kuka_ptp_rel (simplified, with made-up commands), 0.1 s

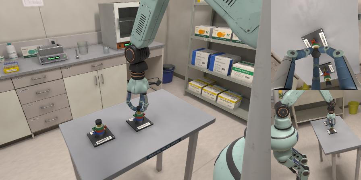R joints -10 38 108 -3 26 -116, 447 83 86, 0 0 -100, -63 78 0, 18, tips 0 -17 145, 16 7 146, -14 9 145. Torso joints 272. Base. Camera -145 427 524, 78 -43 -45, -50 -86 -3

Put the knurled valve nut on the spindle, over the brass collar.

PTP_REL {A1 -0.02, A2 -0.10, A3 0.11, A4 0.02, A5 -0.01, A6 12.03}
GRIP(3.6)
